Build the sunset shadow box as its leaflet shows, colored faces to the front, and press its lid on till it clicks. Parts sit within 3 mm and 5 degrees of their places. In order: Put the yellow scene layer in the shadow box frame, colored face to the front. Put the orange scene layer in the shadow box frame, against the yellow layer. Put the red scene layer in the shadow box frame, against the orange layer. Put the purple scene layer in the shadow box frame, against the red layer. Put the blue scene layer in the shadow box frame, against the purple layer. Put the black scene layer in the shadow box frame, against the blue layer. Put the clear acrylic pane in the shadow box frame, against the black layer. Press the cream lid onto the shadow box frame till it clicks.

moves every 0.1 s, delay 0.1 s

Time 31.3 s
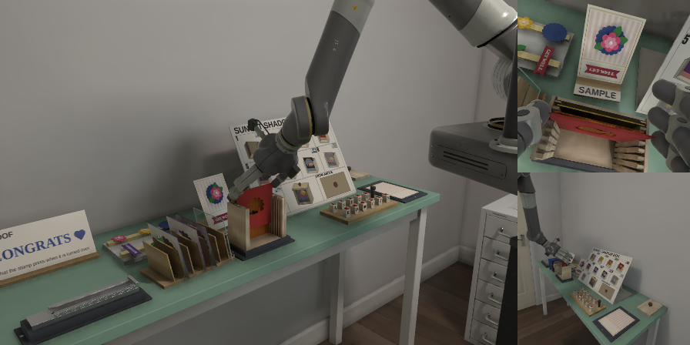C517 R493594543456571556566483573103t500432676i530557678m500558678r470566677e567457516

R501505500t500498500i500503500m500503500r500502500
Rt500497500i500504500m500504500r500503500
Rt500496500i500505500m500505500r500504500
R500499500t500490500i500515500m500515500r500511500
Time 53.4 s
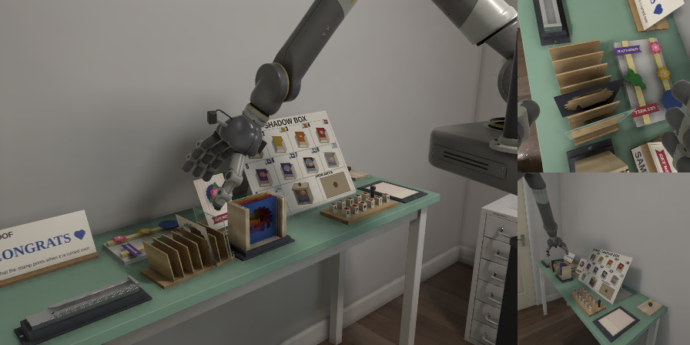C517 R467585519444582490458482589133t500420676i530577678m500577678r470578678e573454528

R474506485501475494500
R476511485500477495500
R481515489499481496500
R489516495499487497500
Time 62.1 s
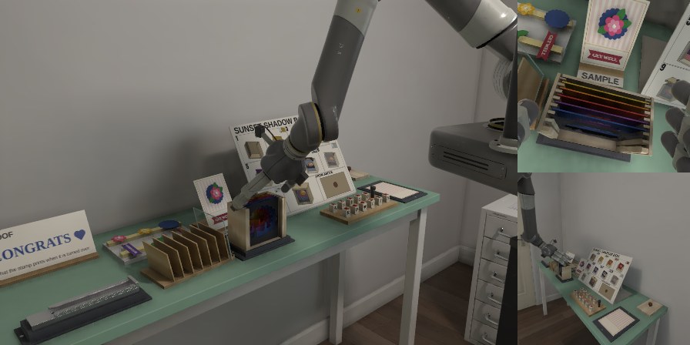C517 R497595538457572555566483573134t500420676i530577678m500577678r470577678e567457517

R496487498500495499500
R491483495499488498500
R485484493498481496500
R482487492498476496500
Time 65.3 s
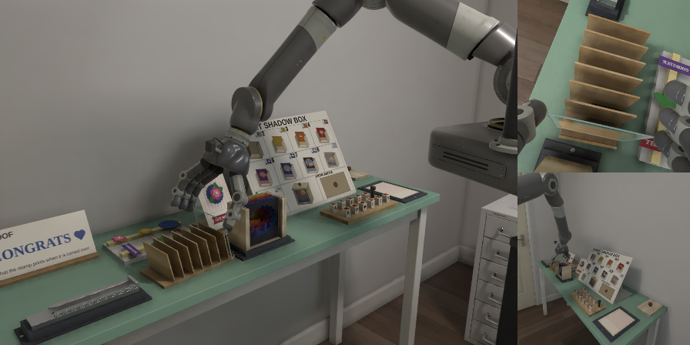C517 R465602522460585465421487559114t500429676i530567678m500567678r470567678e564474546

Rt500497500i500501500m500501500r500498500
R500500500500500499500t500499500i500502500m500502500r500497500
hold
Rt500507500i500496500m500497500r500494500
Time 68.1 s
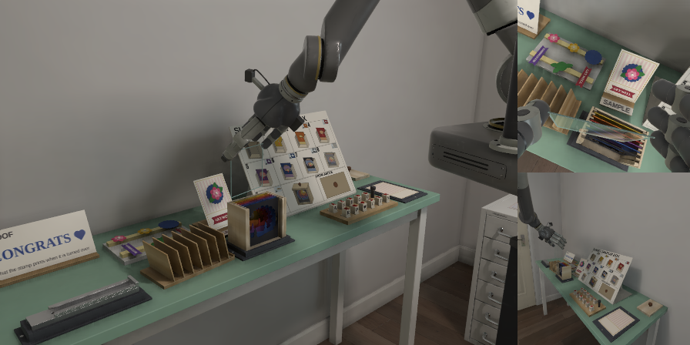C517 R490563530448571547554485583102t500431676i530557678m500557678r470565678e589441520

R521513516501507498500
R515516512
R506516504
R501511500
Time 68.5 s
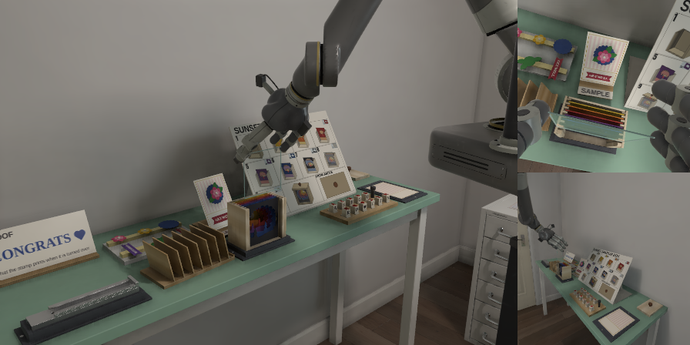C517 R499567536457572555566483573102t500431676i530557678m500557678r470565678e588442519

hold
hold
R500499500
hold
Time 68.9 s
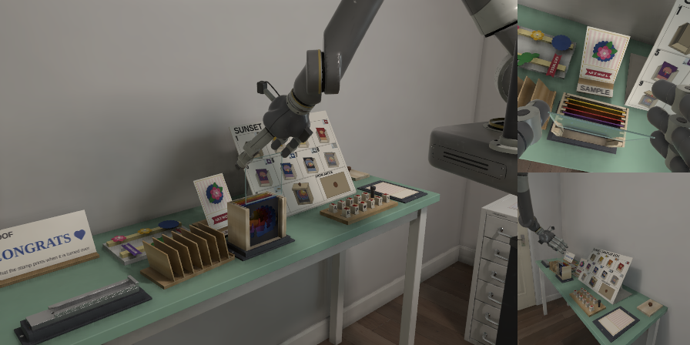C517 R499570536457572555566483574102t500431676i530557678m500557678r470565678e586443520

hold
R501502500500500501500
R501504500501499502500
R501504500
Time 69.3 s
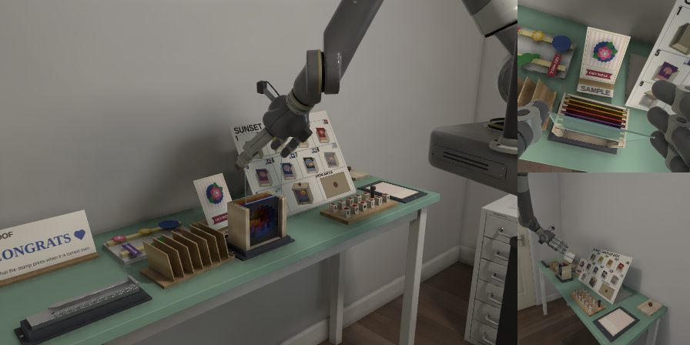C517 R499570536457572555566483574102t500431676i530557678m500557678r470565678e586443520

R500503500
hold
hold
hold
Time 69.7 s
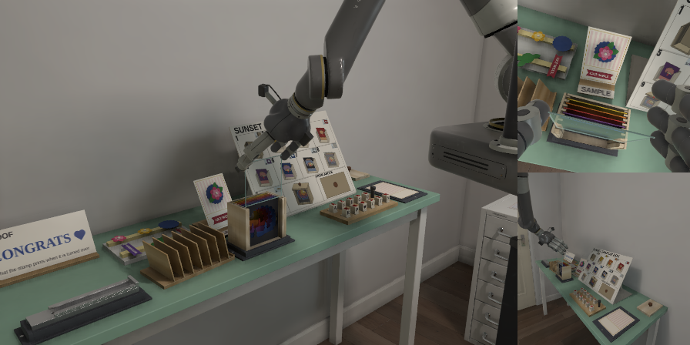C517 R499572536456571555565484574102t500431676i530557678m500557678r470565678e585444520

R501503500
R501507500
R500511500
R500513500
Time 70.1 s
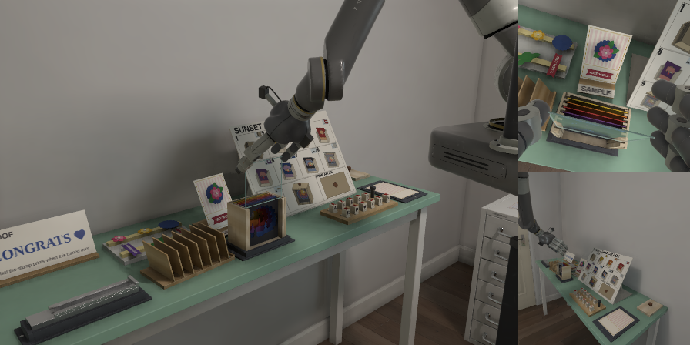C517 R499574536456571555565483574102t500431676i530557678m500557678r470565678e582445520

R500518500
R501524500
R500526500
R500525500
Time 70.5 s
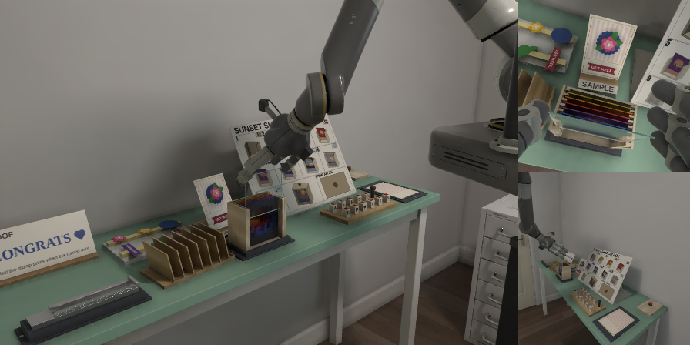C517 R499582536456571555565483574102t500431676i530557678m500557678r470565678e577449521

R501524500e482517506
R501522500t500504500r500494500e483517506
R500517500t500501500r500498500
R500511500t500499500i500501500m500501500r500501500
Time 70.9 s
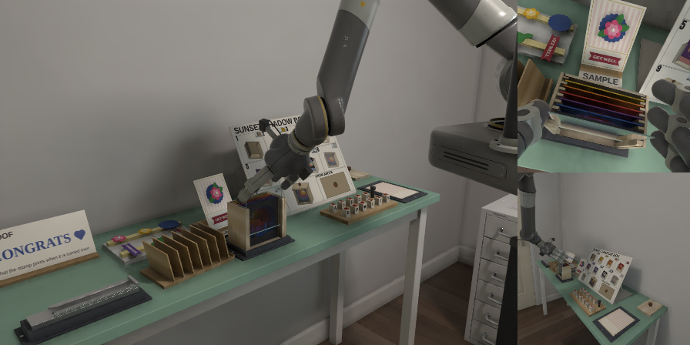C517 R499593536456571555565483574102t500431676i530557678m500557678r470565678e569457523

R501505500t500498500i500503500m500503500r500502500
Rt500496500i500504500m500504500r500503500
Rt500495500i500505500m500505500r500504500
Rt500490500i500515500m500515500r500511500
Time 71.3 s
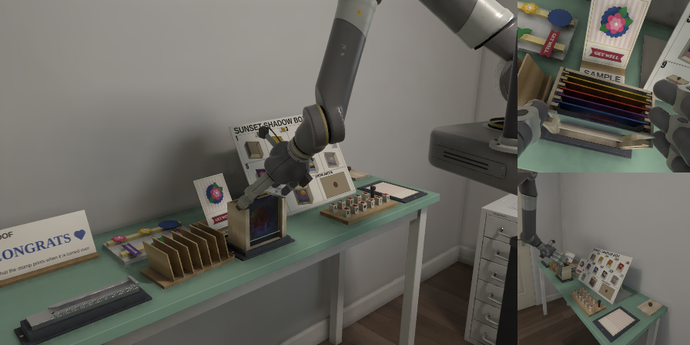C517 R499596536456571555565483574107t500429676i530559678m500559678r470567678e567459524

Rt500491500i500516500m500516500r500511500
Rt500494500i500513500m500513500r500506500
Rt500498500
Rt500501500
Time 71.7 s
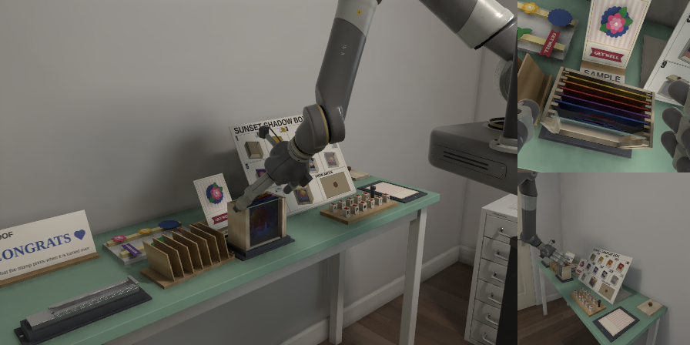C517 R499595536456571555565484574132t500420676i530575678m500575678r470578678e567459524

hold
hold
Rt500498500i500508498m500502500r500508499
Rt500493501i500519495m500507500r500521495
Rt500489501i500534487m500510500r500537486
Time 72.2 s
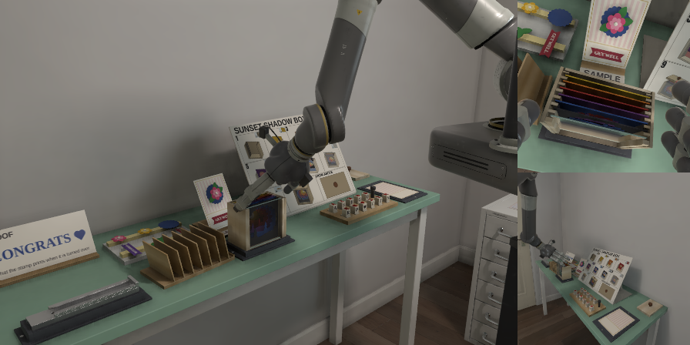C517 R499595536456571555565484574134t500420676i530579678m500578678r470579678e567459524

Rt500490500i500533485m500510500r500535483
Rt500494499i500524487r500524485
Rr500512491
Ri500508494
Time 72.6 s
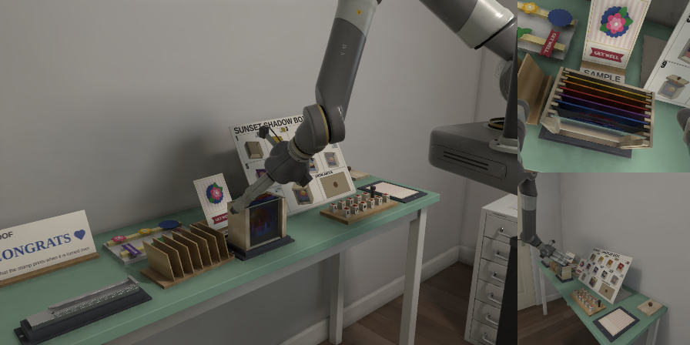C517 R499595536456571555565483574152t500409676i530617663m500590678r470619661e567459524

hold
R501499500t500504500m500496500
R505492503500501500500t500512500m500488500
R510485507499502499500t500512500
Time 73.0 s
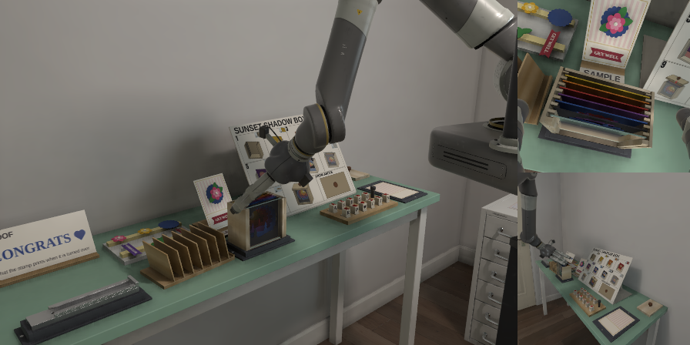C517 R499595536456571555565483574152t500411676i530625657m500587679r470625657e567458524

R521481516498503498500t500510499m500490499
R532482525498504497500t500507499m500490499
R538485531497505496500t500507500m500489500
R541487533496506496500t500506500m500488500
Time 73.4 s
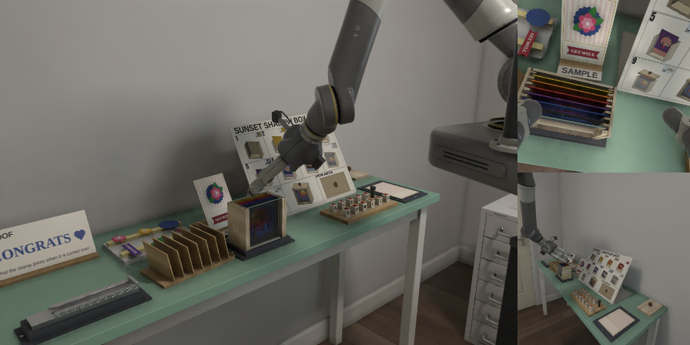C517 R510587545461574555569483571125t500423676i530625657m500572678r470625657e577450525

R542490534496507496500t500507500m500488500
R541492534496508495500t500507500m500489500
R540494535496508495500t500508500m500488500
R540495536497508495500t500508500m500488500
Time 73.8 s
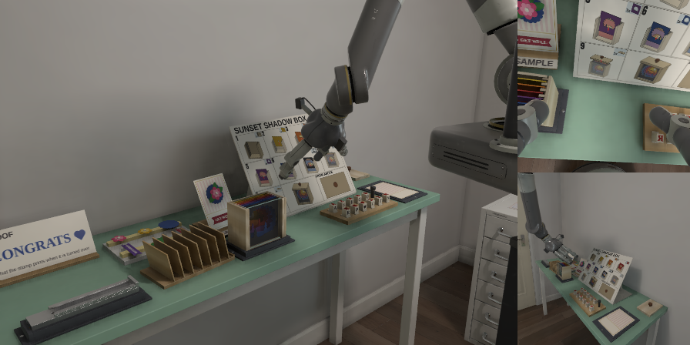C517 R529583560471579554575483564103t500431676i530625657m500558678r470625657e592441527

R540496537497508495500t500509500m500488500
R540497537496508496500t500509500m500488500
R539498537496508496500t500510500m500488500
R539498538497508496500t500510500m500488500
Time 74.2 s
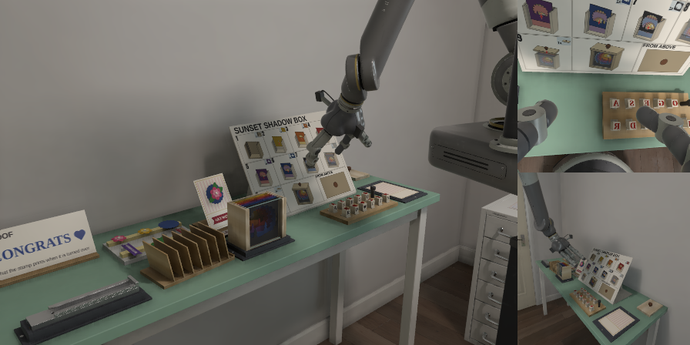C517 R547582576483584552581482556079t500440676i530625657m500543678r470625657e602437529

R538499539497508497500t500509500m500495500
R537500539497508497500t500511500m500495500
R537501540497508497500t500511500e513501514
R536501540498507498500t500512500e512503516
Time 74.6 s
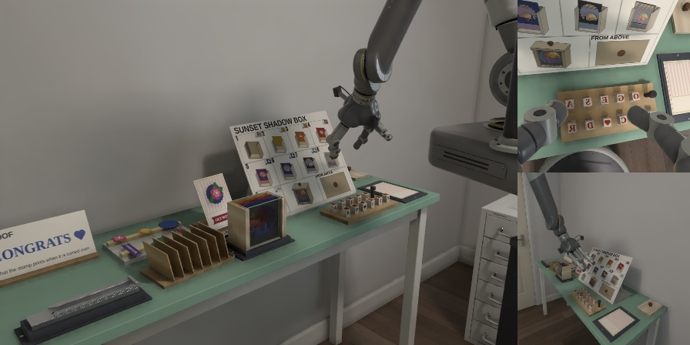C517 R566582596494587549587480546057t500453676i530625657m500534678r470625657e611436534

R535502541498507498500t500512500
R534502542498508498500t500502499i500499501m500495499r500499501
R533504543498508499500t500503500i500500499m500499500r500500499
R532505544499507500500t500503499i500499500m500498499r500499500
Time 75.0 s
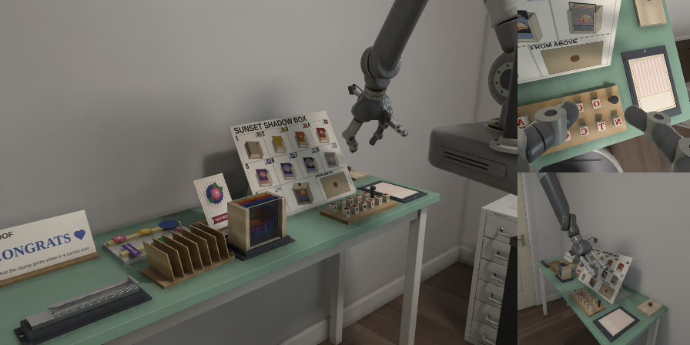C517 R581583615501589546591480536046t500461676i530624658m500531678r470624658e615438543

R530505545500507500500t500506499i500498502m500495499r500498502
R528506546500507500500t500501500i500503497m500501500r500503497
R526507546501506501500t500501501m500503501
R524508548502505502500i500505496r500505496
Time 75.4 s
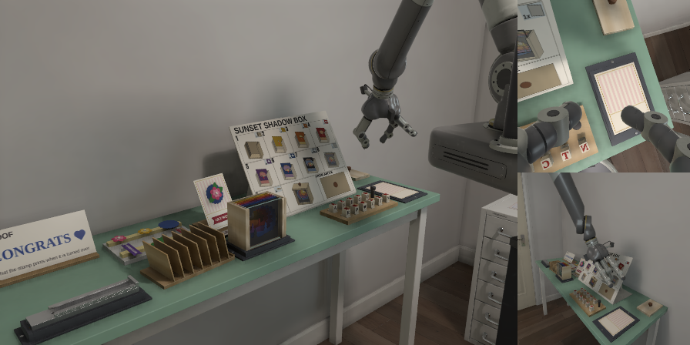C517 R593586633505589545594481528041t500465676i530621661m500529677r470621661e617442552

R520510549502505502500t500501500
R517512550502505503500
R511514551503504503500
R505516551503503504500
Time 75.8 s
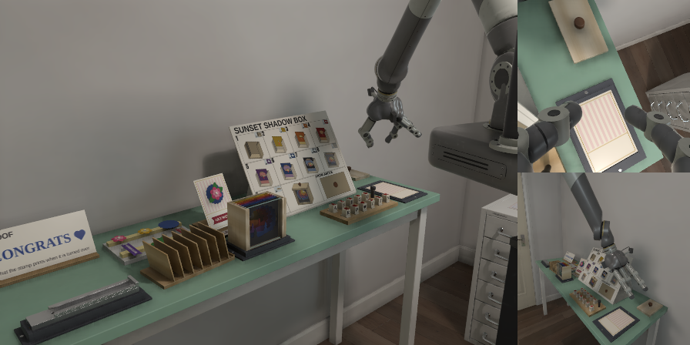C517 R601591655505588546596484521044t500465676i530625657m500532678r470625657e622450566

R497519550503503505500
R491521548504503505500
R482524544504502505500
R474525538504502505500
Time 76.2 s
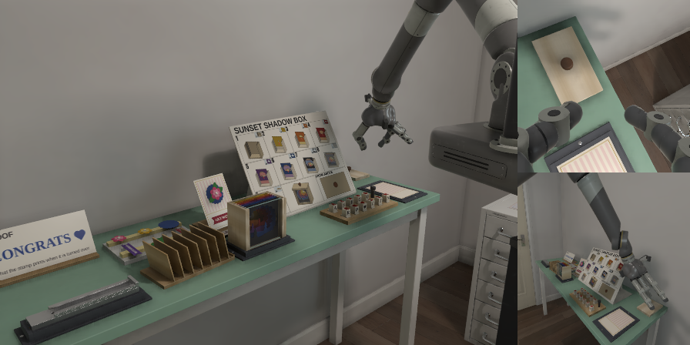C517 R599600677502587549598489515043t500465676i530625657m500532678r470625657e625465580

R471526530503502504500
R471525522503501503500
R477521513503501503500
R485516506
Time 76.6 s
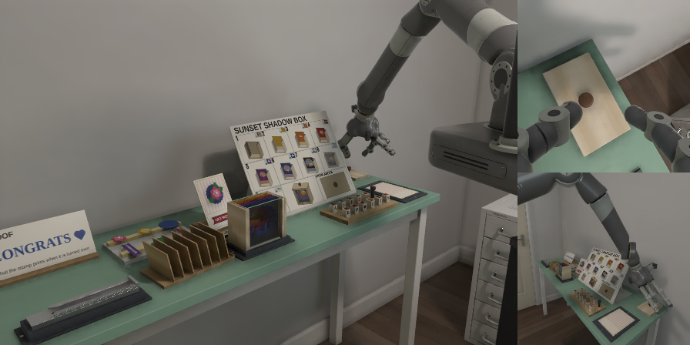C517 R587613689498585552599495512043t500465676i530625657m500532678r470625657e618483591

R492508502
hold
hold
hold
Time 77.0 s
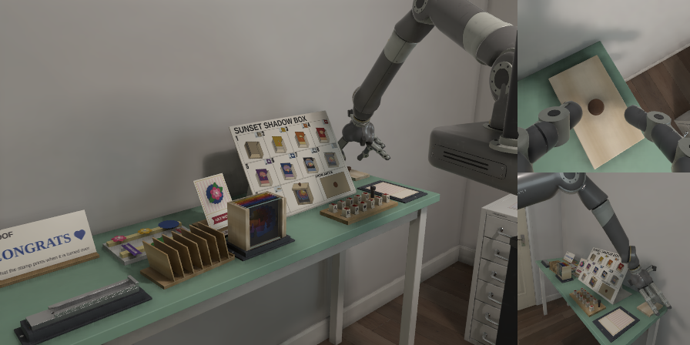C517 R586615690497585553599495512043t500465676i530625657m500532678r470625657e616485591

hold
hold
R498506503t500505500m500495500
R497512506
R497517506t500505500m500495500
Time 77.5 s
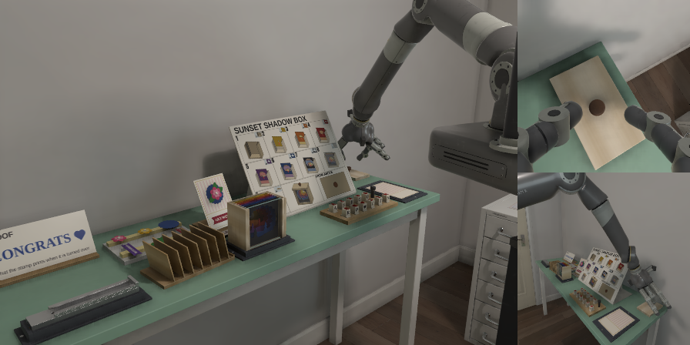C517 R585616690497585553599495512042t500466676i530625657m500531678r470625657e616486592

R498518504t500505500m500496500
R499516501t500504499i500498501m500493498r500498501
R499512500t500503500i500499500m500498500r500499500
R500505501t500504499i500499501m500493498r500499501
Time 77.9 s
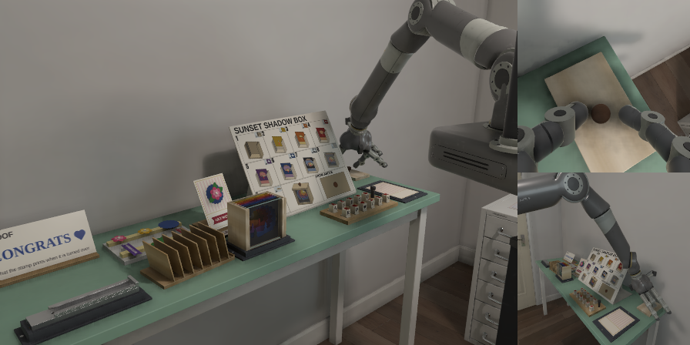C517 R584623692497585553599496512029t500472676i530624657m500525678r470624657e614493594

R500501500t500499500i500502499m500501500r500502499
Rt500500501m500502501
Rt500503500m500499501
R500501500t500504501m500497501
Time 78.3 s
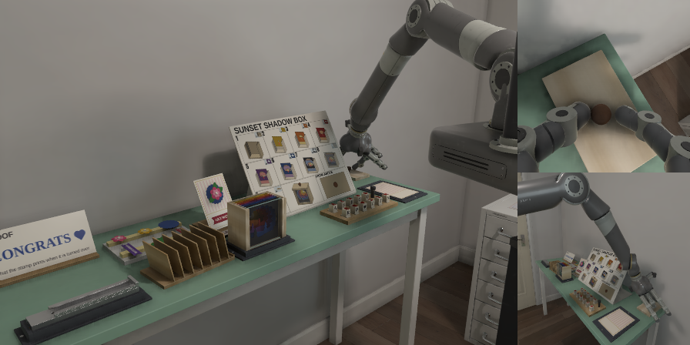C517 R584625692497585553599496512026t500474675i530625657m500523677r470625656e613494594

Rt500504500m500495500
Rt500504500m500495500
R501502500500500500500t500505500m500496500
Rt500503499i500499501m500495498r500499501
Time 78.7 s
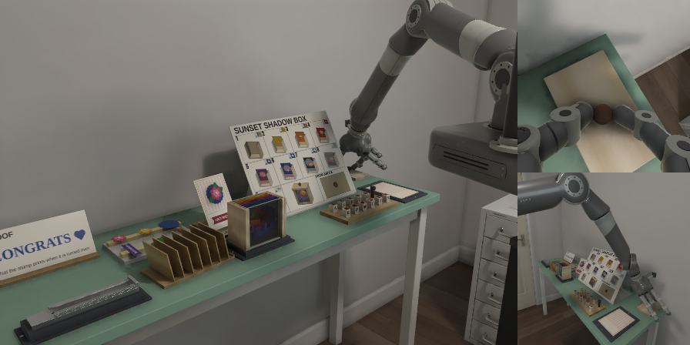C517 R584625692497585553599496512019t500477676i530625657m500519678r470625657e613494594

Rt500509497i500496503m500485494r500496503
Rt500515493i500492507m500477489r500492507
Ri500493506m500477489r500493506
Rt500517493i500492506m500476489r500492506
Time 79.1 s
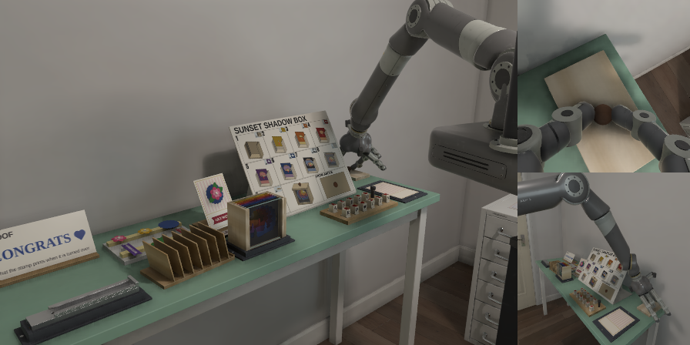C517 R584625692497585553599496512015t500479675i530621660m500517677r470621660e613494594

Rt500516494i500492506r500492506
Ri500492506r500492506
Ri500492505m500476489r500492505
R500499500
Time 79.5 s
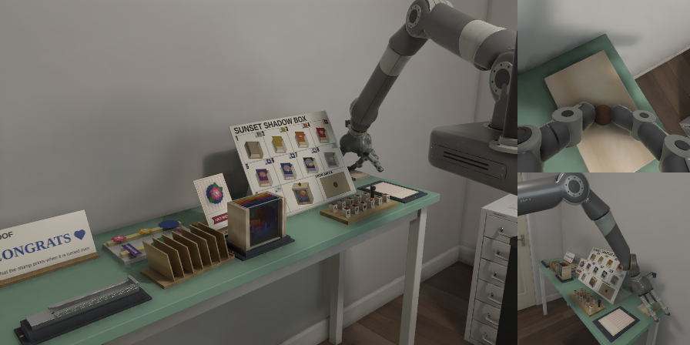C517 R584625692497585553599496512014t500479675i530612668m500517677r470612668e613494594

R500492500
R502482498t500514495i500495503m500479491r500495503
R510473488500499500500t500509497i500494503m500487495r500494503e504471489
R520470478499498500500t500508498m500488496e506461484
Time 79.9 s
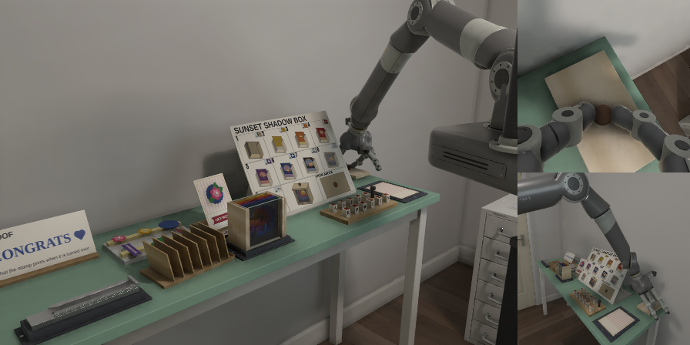C517 R585620691497585553599496512014t500479675i530603673m500517677r470603673e614487592

R524472468498495499500e511458481
R525476462497493499500t500510497i500497501m500485495r500497501e515459480
R523479457497492499500t500512496i500496501m500483493r500496501e515461478
R519479454497491499500t500513495i500496501m500481492r500496501e513463475
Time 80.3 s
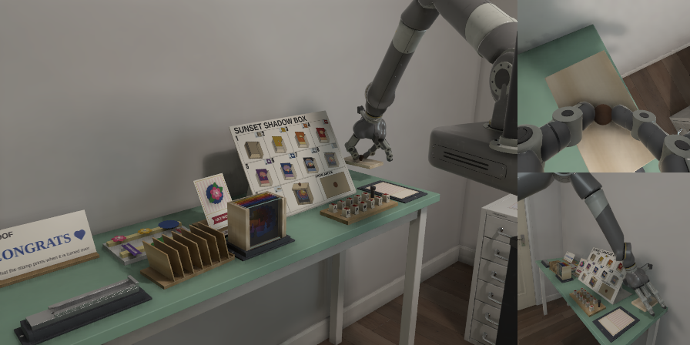C517 R594609679494586551598496519015t500479676i530598675m500517678r470599675e617473585

R513481452497491500500t500514495i500498501m500479491r500498501e506466473
R509483450497490500500t500515494m500477490e500469471
R504485448497490499500m500478490e497471471
R499486448497490499500t500514495m500479491e498474471
